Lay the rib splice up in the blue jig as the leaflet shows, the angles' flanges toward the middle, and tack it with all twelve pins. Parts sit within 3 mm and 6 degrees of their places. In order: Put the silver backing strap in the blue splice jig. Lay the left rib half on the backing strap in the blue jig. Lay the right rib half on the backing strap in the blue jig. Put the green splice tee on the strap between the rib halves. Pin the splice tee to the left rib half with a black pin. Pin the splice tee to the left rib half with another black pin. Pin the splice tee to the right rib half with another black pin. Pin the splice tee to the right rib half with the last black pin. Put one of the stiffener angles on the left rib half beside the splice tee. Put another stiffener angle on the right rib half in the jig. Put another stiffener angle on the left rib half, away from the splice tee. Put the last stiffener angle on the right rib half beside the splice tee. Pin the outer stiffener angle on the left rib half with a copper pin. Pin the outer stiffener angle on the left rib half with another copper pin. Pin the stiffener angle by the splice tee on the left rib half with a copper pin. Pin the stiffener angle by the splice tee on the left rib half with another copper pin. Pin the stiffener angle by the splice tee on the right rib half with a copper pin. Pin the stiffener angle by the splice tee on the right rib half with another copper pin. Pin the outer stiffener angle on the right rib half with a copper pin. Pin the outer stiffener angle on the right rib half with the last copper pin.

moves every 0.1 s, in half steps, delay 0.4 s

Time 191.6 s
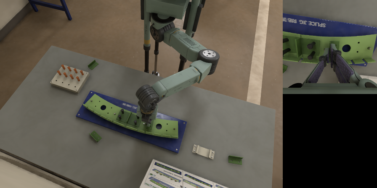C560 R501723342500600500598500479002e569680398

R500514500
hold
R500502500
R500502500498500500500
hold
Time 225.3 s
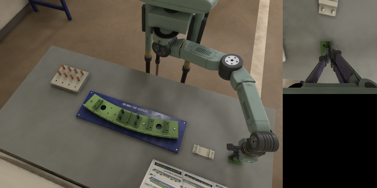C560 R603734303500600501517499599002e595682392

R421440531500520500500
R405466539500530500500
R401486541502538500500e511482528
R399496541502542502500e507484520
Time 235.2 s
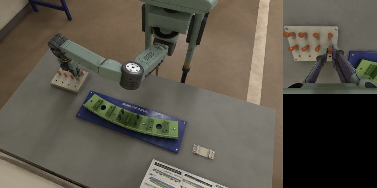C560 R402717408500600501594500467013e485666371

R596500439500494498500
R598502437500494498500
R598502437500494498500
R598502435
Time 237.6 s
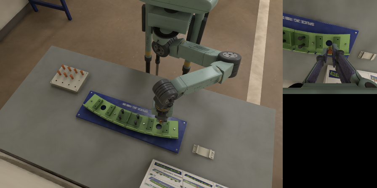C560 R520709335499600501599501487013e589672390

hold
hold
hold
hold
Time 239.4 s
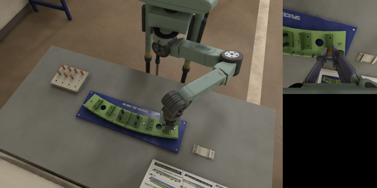C560 R524720333499600500599501488013e592675391

hold
R500502500500500500510
R500500500500500500511
hold
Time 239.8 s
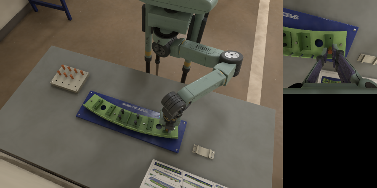C560 R524721333499600500599501488012e592675391

hold
hold
hold
hold
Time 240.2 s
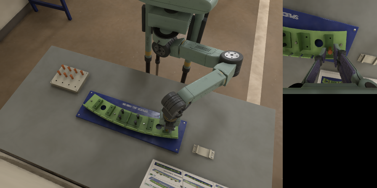C560 R524721333499600500599501488024e592675391

R500476500
R492454506
R463456529
R432476552500502500500
R412490565500504500500
R412498567500504500500e465474477
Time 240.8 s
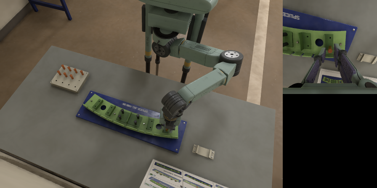C560 R523716334499600500599501488024e591673391

R412500569502504500500e461472475
R410500569502506500500
R408500569500506500500
R408500569500506502500e441494458
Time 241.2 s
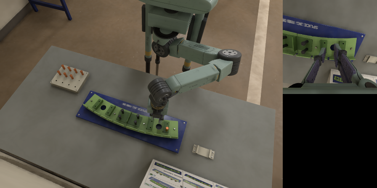C560 R506713346500600500599500485024e585668387

R410500569502506502500e434508450
R410500569502506502500e424498454
R410502567500504500500e416500455
R410500569500504500500e408508453
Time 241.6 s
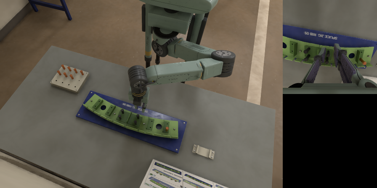C560 R487713360500600500598500482024e574663380

R412500567500506502500
R410500567500506502500e397502467
R410500569502506500500e391512470
R408500569502506500500e387502482
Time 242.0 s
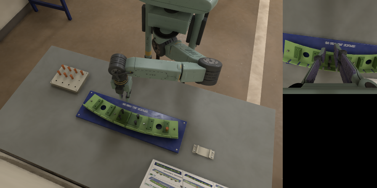C560 R470713373500600500598499478024e562663372

R410500567500506502500e392494494
R412500567500506502500e388510496
R410500567500506502500e384514502
R410502567500504502500
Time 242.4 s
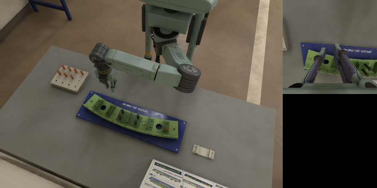C560 R448713389501600500596499474024e533664363

R408500569500504502500
R410502569500506502500
R412506567
R418514563500504502500
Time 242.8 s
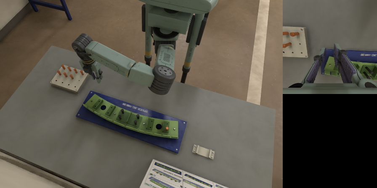C560 R428713402501600500595499470024e509665364

R443534542
R469550521
R488548504
R498532500
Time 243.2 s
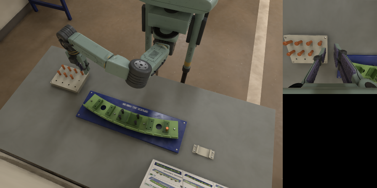C560 R409714417501600500594499467024e487664372

R502516498
R502506498
hold
hold
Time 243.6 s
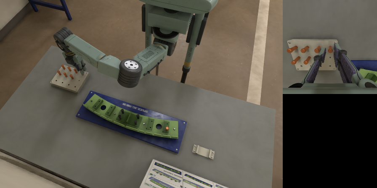C560 R405723420500600500594500466024e482668372

R500500500500500500484
hold
hold
hold
hold
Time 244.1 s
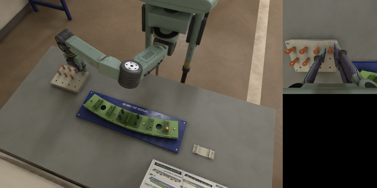C560 R405724419500600500594500466024e482668372

hold
R500496500
R500474498500500500504
R504450496
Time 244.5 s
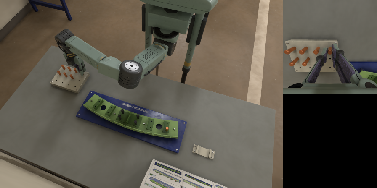C560 R405724419500600500594500466013e482668372

R522430485
R543422471500498500500
R567436454500496500500
R582462445500496498500
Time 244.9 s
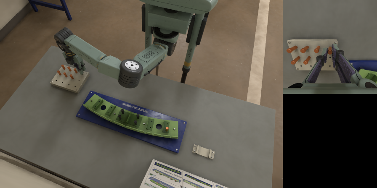C560 R406719419500600500594500466013e483666373

R590484439500496498500
R594496435500496498500
R594502437500494498500
R592502437500494498500
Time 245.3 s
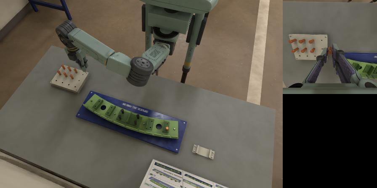C560 R419706411499600500595501468013e498661368

R596500435500494498500
R594500435500494498500e608518494
R594502435500494498500
R594502437
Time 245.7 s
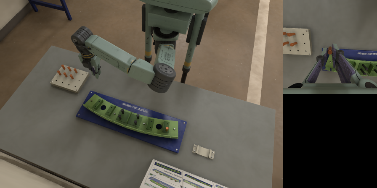C560 R439705398499600500596501472013e520664363

R596502435500496498500e609516518
R594502437500494498500e609498534
R596500435500494498500e603502539
R594500435500494498500e600494549
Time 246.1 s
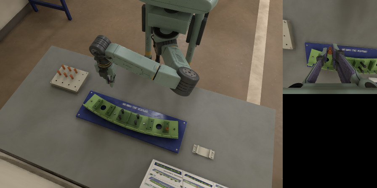C560 R459705384499600500597501476013e544669363

R592500435500494498500e590500549
R592500437500494498500e582498553
R592500437500494500500e574496556
R592500437e566498554
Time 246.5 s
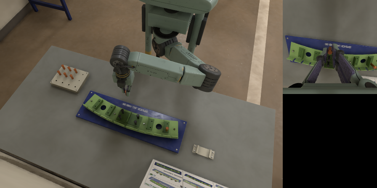C560 R479705371499600500598501480013e566670372

R590500439498496498500e556490556
R594504437498494498500e550496552
R592510437498494498500e543514539
R588518439500496500500e537514535
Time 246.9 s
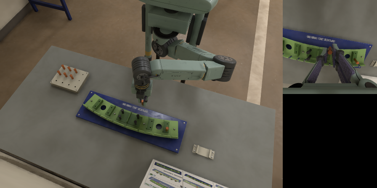C560 R499705358499600501599501484013e583670383

R567532454e525496533
R541540471e517498523
R518532485e510506510
R504516496e504508502
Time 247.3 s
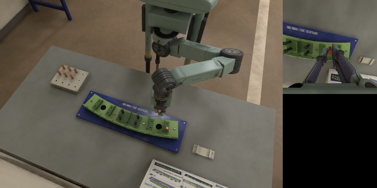C560 R519707345499600500599501487013e592671393

R500506500e502504500
hold
R500502500
hold
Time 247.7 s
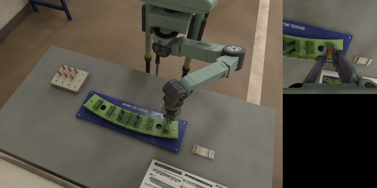C560 R525714342500600500599500487013e594672396

hold
hold
R500502500
R500506500
